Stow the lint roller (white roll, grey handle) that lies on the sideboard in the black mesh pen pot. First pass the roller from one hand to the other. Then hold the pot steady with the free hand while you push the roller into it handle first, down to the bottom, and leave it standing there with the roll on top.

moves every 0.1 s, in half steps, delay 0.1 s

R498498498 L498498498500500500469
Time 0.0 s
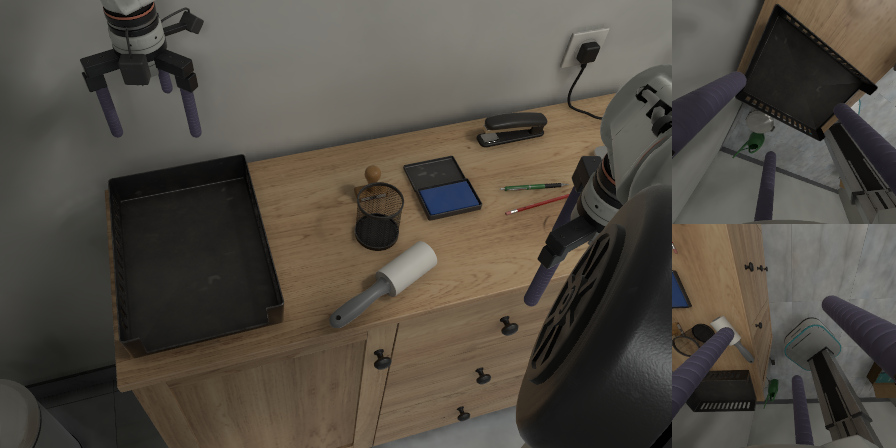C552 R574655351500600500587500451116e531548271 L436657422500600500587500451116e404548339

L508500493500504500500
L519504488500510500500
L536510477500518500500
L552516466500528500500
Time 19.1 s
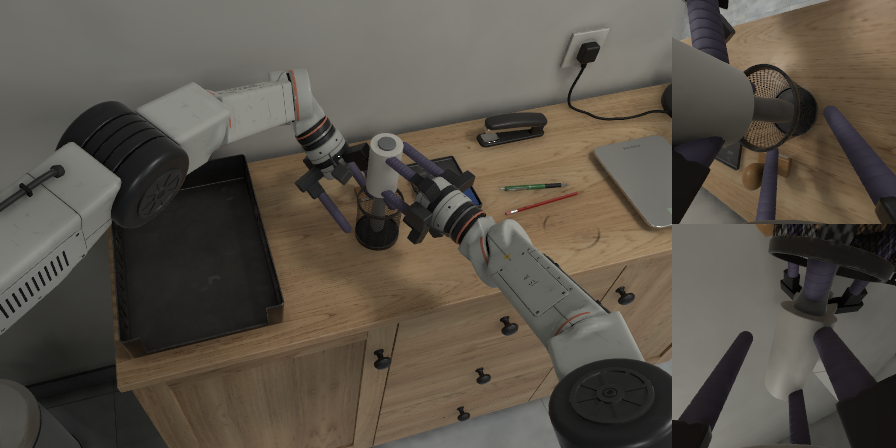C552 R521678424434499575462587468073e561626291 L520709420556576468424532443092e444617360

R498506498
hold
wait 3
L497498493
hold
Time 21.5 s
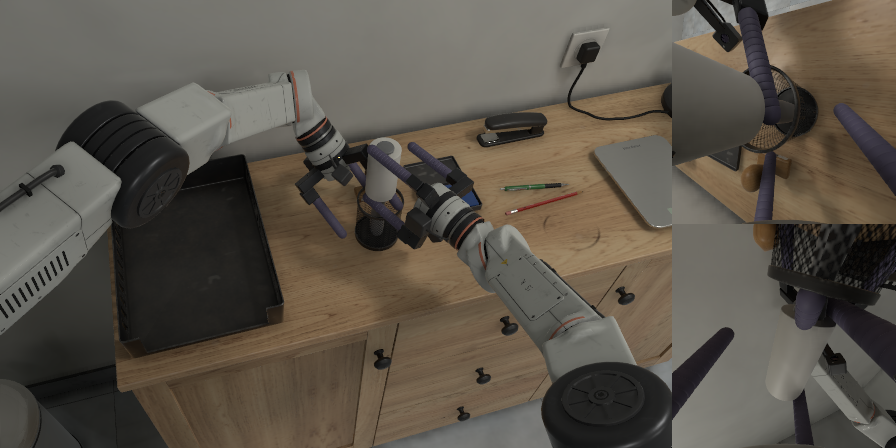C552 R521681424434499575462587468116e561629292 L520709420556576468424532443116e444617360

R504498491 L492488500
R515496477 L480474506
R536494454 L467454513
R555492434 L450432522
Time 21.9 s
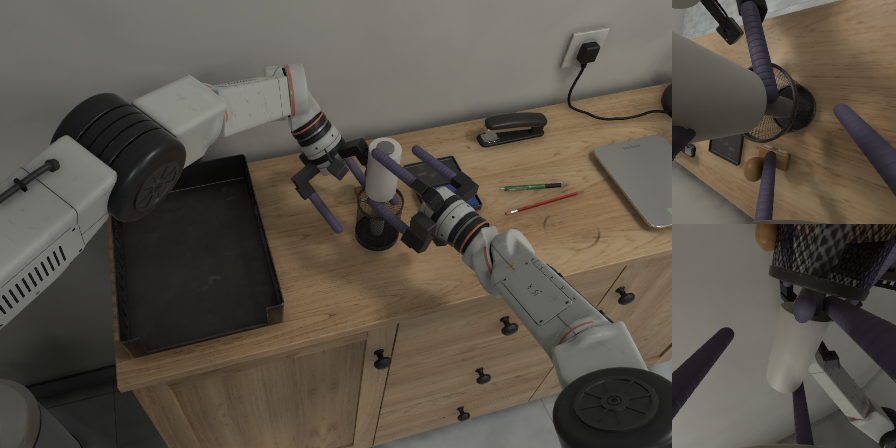C552 R524681421434499575462587468116e563628290 L517706421557576468425532443116e444614360

R565486422500500500500 L443422527
R566480418 L444426525e485476505
R556480430 L457444518
R539482449 L478468508
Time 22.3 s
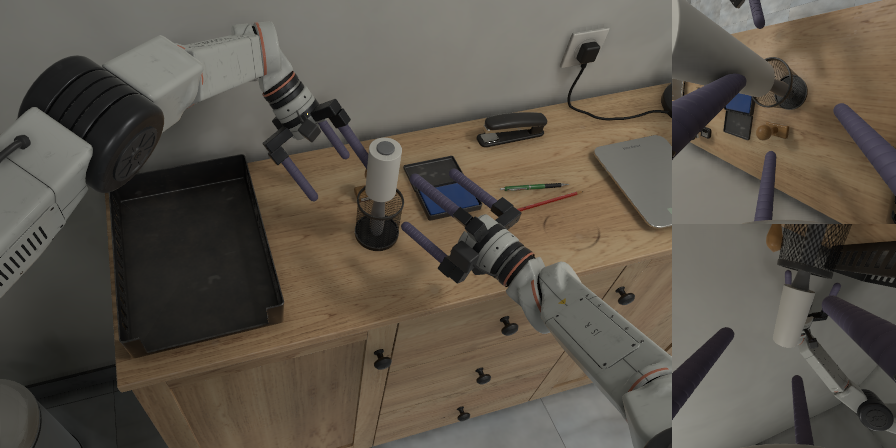C552 R538678405435499576462587468116e574623276 L506691427557576469425533443116e440604361

R522486472 L489488504
R508494489
hold
hold
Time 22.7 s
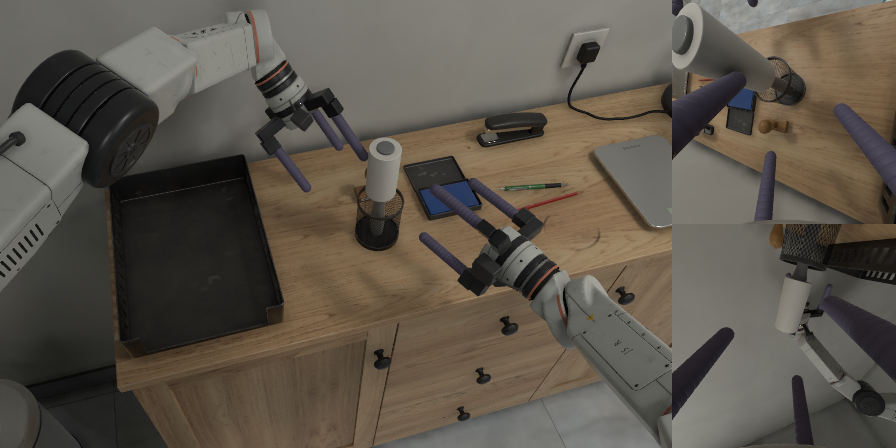C552 R543676400435499576462587468116e578620270 L504688428556576469424532443116e439602361

hold
hold
hold
hold
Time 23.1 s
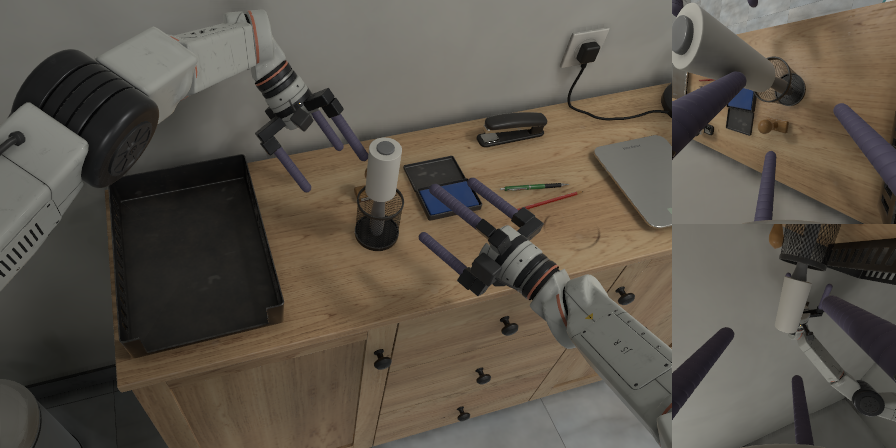C552 R543676400434499576462587468116e578620270 L504688428556576468424532443116e439602361

hold
hold
hold
hold
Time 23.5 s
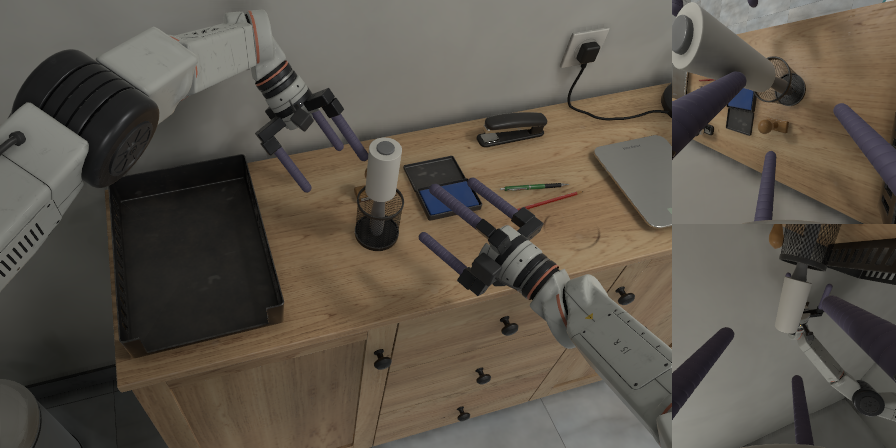C552 R543676400434499576462587468116e578620270 L504688428556576468424532443116e439602361

done
